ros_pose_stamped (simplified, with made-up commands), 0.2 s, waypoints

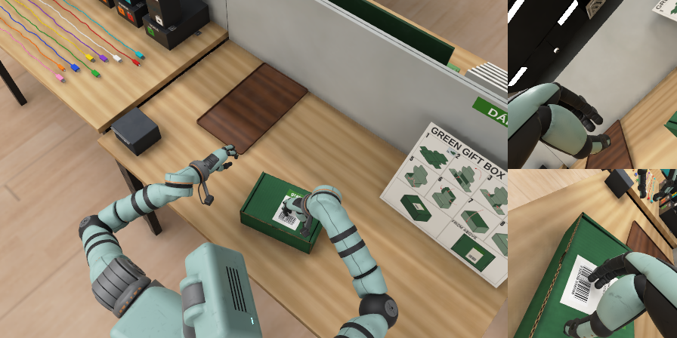R 523 18 106, -3 -13 -99, 24 96 -13, 56, tips 13 5 104, 17 74 106, 3 74 105. L 559 262 178, 61 -11 -78, -77 13 -62, 14, tips 13 -25 104, 17 -52 105, 3 -53 105. Base. Camera -36 -206 1356, 44 29 -85, 54 -84 -1
right_pose: {position: {x: 0.5232, y: 0.0181, z: 0.1064}, orientation: {x: -0.122, y: -0.990, z: 0.067, w: 0.009}}
right_gripper: {position: 0.0560}
right_thumb: {thumb_x: 0.0130, thumb_y: 0.0051, thumb_z: 0.1043}
right_index: {index_x: 0.0175, index_y: 0.0738, index_z: 0.1055}
right_middle: {middle_x: 0.0033, middle_y: 0.0736, middle_z: 0.1052}
left_pose: {position: {x: 0.5594, y: 0.2619, z: 0.1777}, orientation: {x: -0.608, y: 0.723, z: -0.254, w: 0.208}}
left_gripper: {position: 0.0144}
left_thumb: {thumb_x: 0.0128, thumb_y: -0.0255, thumb_z: 0.1041}
left_index: {index_x: 0.0174, index_y: -0.0521, index_z: 0.1051}
left_middle: {middle_x: 0.0030, middle_y: -0.0528, middle_z: 0.1048}
base: {forward: 0.0000, left: 0.0000, turn_left: 0.000}

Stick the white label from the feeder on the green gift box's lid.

right_pose: {position: {x: 0.5076, y: 0.0164, z: 0.1039}, orientation: {x: -0.121, y: -0.990, z: 0.068, w: 0.009}}
right_gripper: {position: 0.0564}
right_index: {index_x: 0.0177, index_y: 0.0738, index_z: 0.1047}
right_middle: {middle_x: 0.0035, middle_y: 0.0741, middle_z: 0.1053}
left_pose: {position: {x: 0.5585, y: 0.2617, z: 0.1781}, orientation: {x: -0.608, y: 0.723, z: -0.254, w: 0.209}}
left_gripper: {position: 0.0147}
left_thumb: {thumb_x: 0.0134, thumb_y: -0.0249, thumb_z: 0.1042}
left_middle: {middle_x: 0.0030, middle_y: -0.0529, middle_z: 0.1048}
base: {forward: -0.0002, left: 0.0000, turn_left: 0.000}
